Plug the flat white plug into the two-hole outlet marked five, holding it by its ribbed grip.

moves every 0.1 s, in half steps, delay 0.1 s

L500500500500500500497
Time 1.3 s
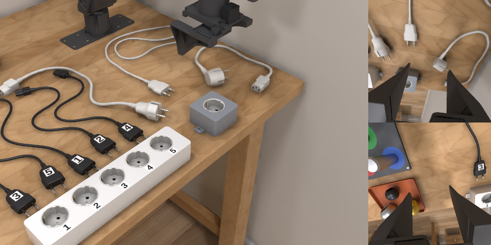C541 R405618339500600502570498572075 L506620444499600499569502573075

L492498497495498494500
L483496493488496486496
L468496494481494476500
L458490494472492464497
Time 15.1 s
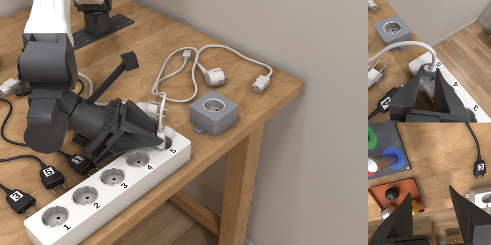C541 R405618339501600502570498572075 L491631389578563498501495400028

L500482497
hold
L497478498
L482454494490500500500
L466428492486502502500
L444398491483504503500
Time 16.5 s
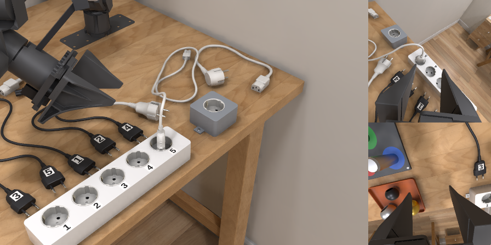C541 R405618339501600502570498572075 L473607388577561482490484402052

L497492518
hold
hold
hold
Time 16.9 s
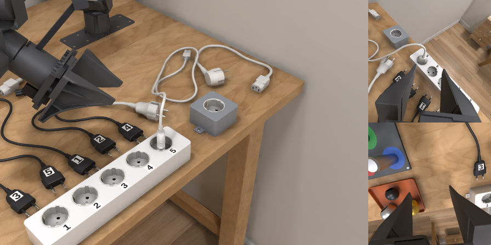C541 R405618339501600502570498572075 L473608389577561483491485402052

hold
hold
hold
hold
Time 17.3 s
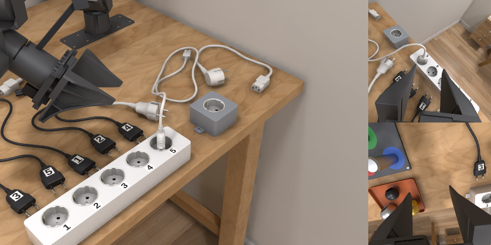C541 R405618339501600502570498572075 L473608389577561483491485402052

hold
hold
hold
hold
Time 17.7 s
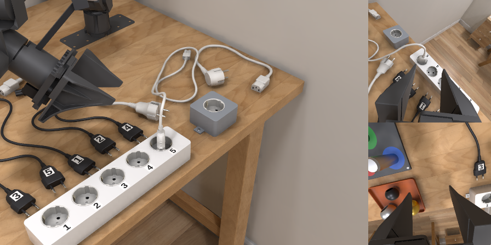C541 R405618339501600502570498572075 L473608389577561483491485402052

done
